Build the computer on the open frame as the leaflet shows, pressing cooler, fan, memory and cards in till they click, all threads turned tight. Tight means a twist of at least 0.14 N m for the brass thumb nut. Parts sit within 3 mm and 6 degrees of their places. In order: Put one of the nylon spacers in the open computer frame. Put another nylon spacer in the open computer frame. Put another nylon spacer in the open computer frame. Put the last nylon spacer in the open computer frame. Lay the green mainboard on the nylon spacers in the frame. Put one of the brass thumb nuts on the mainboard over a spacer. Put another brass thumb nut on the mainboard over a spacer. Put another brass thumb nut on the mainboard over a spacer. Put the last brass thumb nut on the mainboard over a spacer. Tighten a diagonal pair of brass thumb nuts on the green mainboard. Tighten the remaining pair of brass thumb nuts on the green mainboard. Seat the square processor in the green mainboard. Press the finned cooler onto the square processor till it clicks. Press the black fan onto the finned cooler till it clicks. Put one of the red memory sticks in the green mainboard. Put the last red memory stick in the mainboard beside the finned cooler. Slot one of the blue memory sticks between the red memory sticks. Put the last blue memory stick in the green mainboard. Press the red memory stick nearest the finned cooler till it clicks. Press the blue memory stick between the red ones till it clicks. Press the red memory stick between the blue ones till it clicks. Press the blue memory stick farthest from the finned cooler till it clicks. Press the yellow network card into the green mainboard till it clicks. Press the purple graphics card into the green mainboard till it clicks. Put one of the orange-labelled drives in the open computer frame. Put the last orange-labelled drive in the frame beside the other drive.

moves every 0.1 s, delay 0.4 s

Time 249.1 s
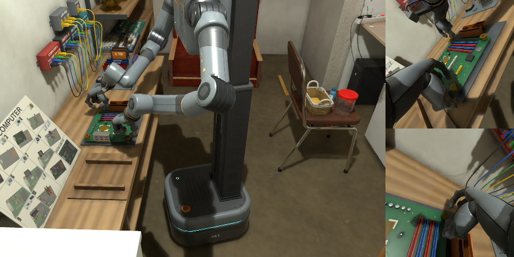C536 R386704570500600500407500536016t517524608i526569609m506544574r487540566e451651641 L427705518499600499587500450016t517476607i526431609m506456575r487460567e514622457

hold
hold
L499500500
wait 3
Le504505503
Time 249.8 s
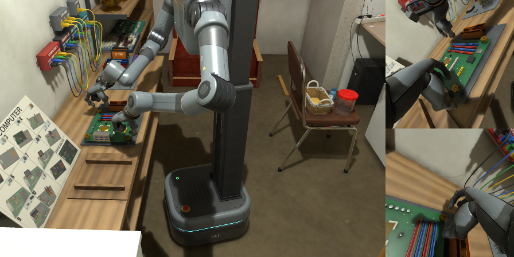C536 R386703570500600500407500536016t517524608i526569609m506544574r487540567e451651641 L427703518499600499587500450016t517476607i526431609m506456575r487460567e514620457

L500499501e512513508
L500499501e519521514
L500500500e522524519
Le522525522
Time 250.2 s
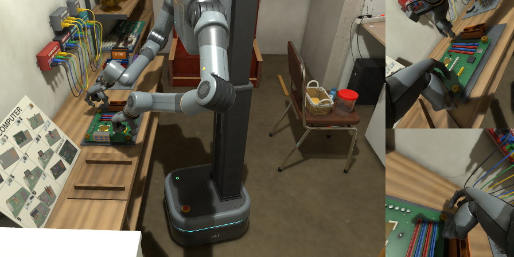C536 R386703570500600500407500536016t517524608i526569609m506544574r487540567e451651641 L426703518499600499587500450016t517476607i526431609m506456575r487460567e513620457

L499500499e522526525
R500500500 Le521527529
Le520526532
Le513517523
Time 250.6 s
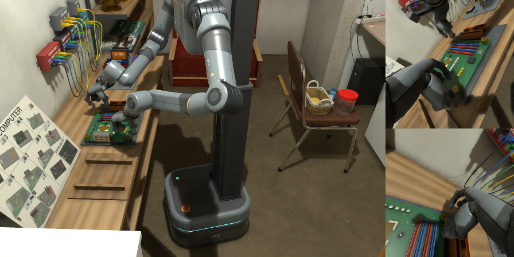C536 R386702570500600500407500536016t517524608i526569609m506544574r487540567e451651641 L426703518499600499587500450016t517476607i526431609m506456575r487460567e520628462

hold
hold
R501500499500499500500 L500499500
R506500499500495500500 L498494500
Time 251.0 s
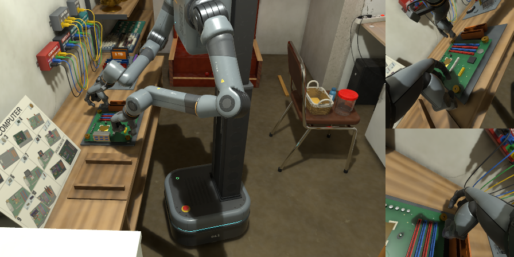C536 R386702569500600500407500536016t517524608i526569609m506544574r487540567e451651641 L426703518499600499587500450016t517476607i526431609m506456575r487460567e529639474

R512500500500490500500 L494490500500500501500
R518500500500486500500 L480490501500501501500
R522500499500483500500 L465494501500502500500
R523501499500482500500 L453498501500503500500
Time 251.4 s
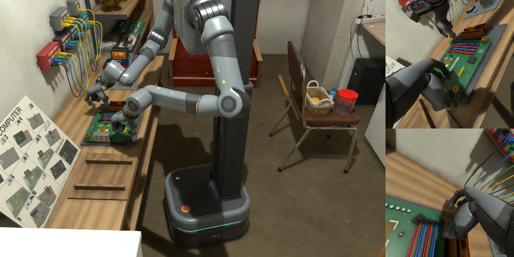C536 R387702569500600500406500534016t517524608i526569609m506544574r487540567e451651641 L426703518499600499587500450016t517476607i526431609m506456575r487460567e530640476

R522502500500482500500 L448500501500503500500
R523501500499481500500e502492524 L447499502500503500500
R524501499499481499500 L450499501500503501500
R523500499500481499500 L453502500500502501500
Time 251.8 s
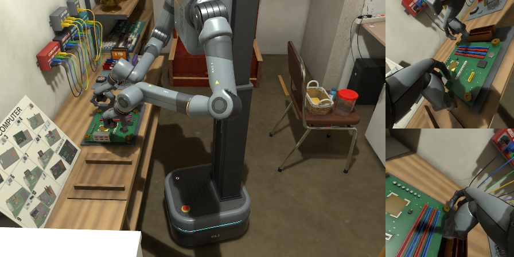C536 R395702569499600501401499513016t517524608i526569609m506544574r487540567e454651648 L416699518499600499586501449016t517476607i526431609m506456575r487460567e522642475

R523500498500482500500 L459505500500502501500
R524501498500482500500 L474508500
R524501499500481500500 L490511500
R524500500500481500500e497488517 L499507500
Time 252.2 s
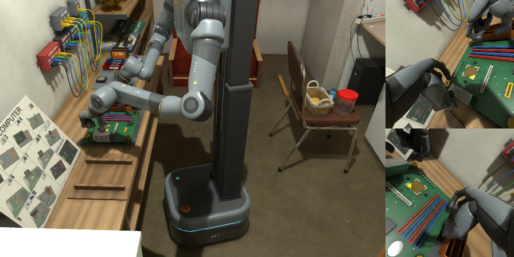C536 R405703568500600500401500485016t517524608i526569609m506544574r487540567e455648658 L393699519498600499583501445016t517476607i526431609m506456575r487460567e500644477

R524500499499481499500e495487515 L501502500
R523500499499482499500e496488513
R522501499500482500500
R519501499500484500500
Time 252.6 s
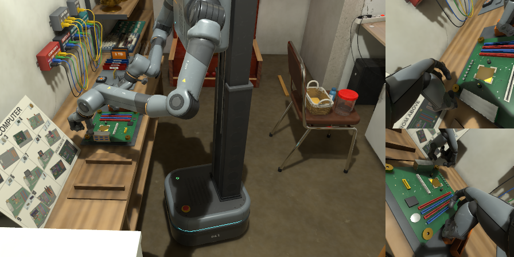C536 R415703568499600500409499458016t517524608i526569609m506544574r487540567e456644665 L383703519498600499582501443016t517476607i526431609m506456575r487460567e489643480

R515500499500488499500
R508500500500494499500
R503500500500498500500
hold
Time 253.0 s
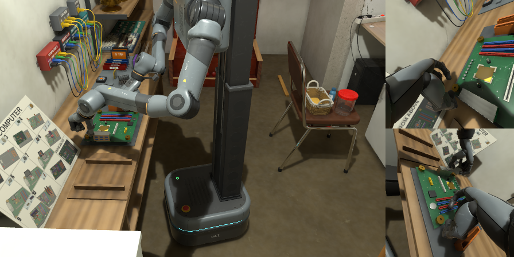C536 R425703567499600500424499435016t517524608i526569609m506544574r487540567e455639671 L384703519498600499582501443016t517476607i526431609m506456575r487460567e489644480

hold
hold
R500504500 L500505501
R500509500 L500509501499500499500
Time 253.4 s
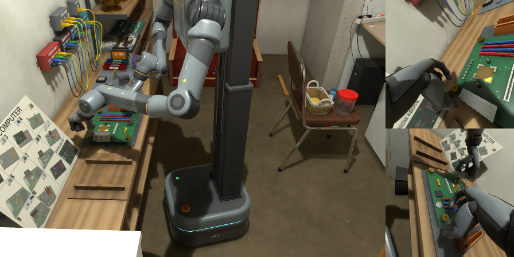C536 R428703567499600500430499429016t517524608i526569609m506544574r487540567e454637673 L384703519498600499583501444016t517476607i526431609m506456575r487460567e489644480

R500511501 L500512501
R500511501 L500512500500500499500
R500510500 L501512500
R500508500t501503500i500497500 L501509500t500497500i500503500
R500505500t500505500i499495500 L501505500t500495500i500505500
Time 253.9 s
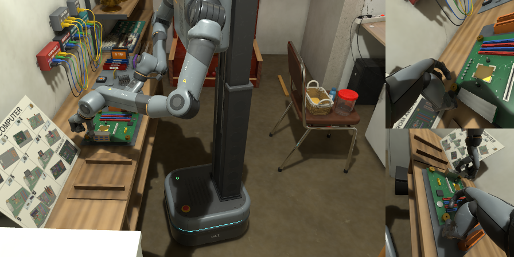C536 R428705567499600500429499429016t517524608i526569609m506544574r487540567e454638672 L384705519498600499583501444016t517476607i526431609m506456575r487460567e488644481

Ri499495500 Li500505500
Ri500496500
Rt501500499i500498499
Rt501508496i499491495m500500498r500500498 L500500500t500501500i500501499
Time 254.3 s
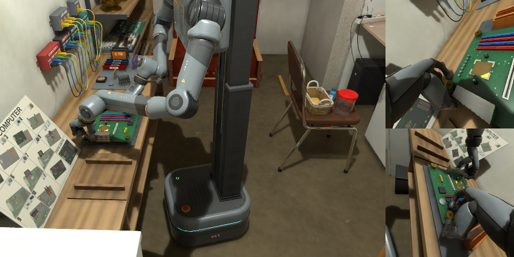C536 R428709567499600500430499429015t517524608i526569609m506544574r487540567e455639672 L384710519499600499582500443015t517476607i526432609m506456575r487460567e488645482

Rt502516492i499485490m500500497r500500497 Lt500498498i499506497m500500499r500500499
Rt501513495i499489494m500500497 Lt501493497i499511495m500500497r500500497
R500499500500501500500i499488495m500500497r500500497 L500500500500501500500t500495498i499508496
R500499500500507501500t502511496i499489495m500500497r500500497 L500499500500508500500t501495498i500508496m500500497r500500497
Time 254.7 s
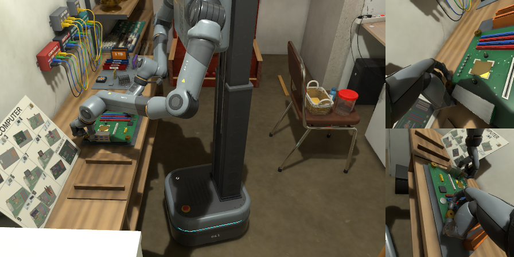C536 R428710567499600500430499429009t517528607i525563609m506544574r487540567e456639672 L384710519499600499582500443008t518471607i525436609m506456575r487460567e488645482

R500500500500517501500t502510496m500500497r500500497e514512493 L500499500500517500500t501495499i500507497m500500497r500500497
R500500501500533500500t502508497i499492496m500500497r500500497 L500500500500533500500t501497499i500506498m500500497r500500497e473482491
R500500501500546500500t502503499i499496498m500500497r500500497 L500501500500546500500m500500497r500500497
R501500501500552500500t502501499i500498499m500500497e542533458 L500500501501553500500t501498499i500505498m500500497r500500497
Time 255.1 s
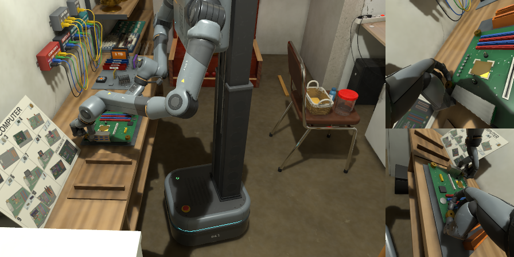C536 R428710567499600500428499430006t517530607i525561609m506544570r487540563e456639672 L384710519499600499581500442006t517470606i525439608m506456572r487460564e488645483

R502500501500552500500i500499499m500501498r500501499 L500500502501553499500t500499500m500500497
R502499500500544500500t501501499m500500501r500502501 L500500501501546499500i500504499m500500497r500499498
R502499500500533500500r500501502e519512465 L501499501501535499500i500503499
R502500500500519501500t501500500m500500503 L501499500500520500500t500500501m500500501r500499501
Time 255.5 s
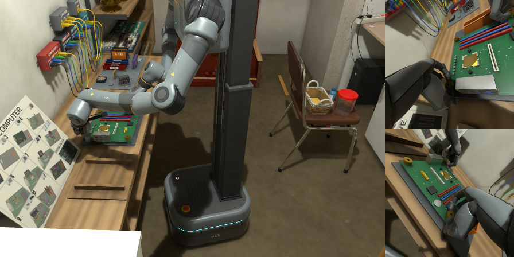C536 R428710568499600500403499477007t516529607i525561609m506544567r487540559e467649664 L383710519499600498541499409006t518470606i525438609m506456568r487460560e477638480

R501500500r500500502 L500500500i500502499m500500503r500500502
Lt500501500m500500504r500500503
Rt500501500 Lm500500503r500501503
Ri500496499r500500499 Lm500500503r500501503
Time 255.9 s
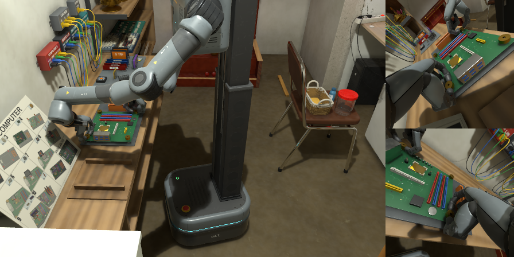C536 R429710568499600500406499535007t517529607i525562609m506544567r487542560e480658646 L383710520499600500483500402007t518470607i525438609m506456565r487459558e458630490

Rt500503499m500500498r500500498 Lt500499500
Ri500495498m500500497r500500497 Lt500497499i500504498m500500501
Ri500496498 Lt500496499i499505498m500500497r500499498
Rt501501500i500497499 Lt501497499i500504499m500500498r500500498
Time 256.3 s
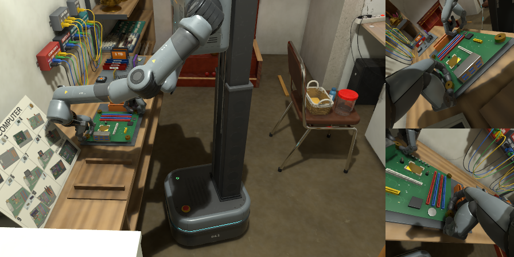C536 R429710568498600500407498537008t518529607i525562609m506544568r487542561e481658645 L383710520499600500480500402008t517472607i525438609m506456569r487459561e457629491

R501500500500499499500t500501500i500499500m500500501r500500501 L501498499500498500500t501500500i500501500m500500499r500500499
R500501501500497499500t500499500i500501500 L501497499500496500500t500501500i500499500m500500502r500501502
R500501501500492499500t500498500i500501500 L500498499500492500500t500502500i500498499r500500502
R500501500500484500500t500498500i500502500m500500501 L500499499500485500500t500503500i500498499r500500501
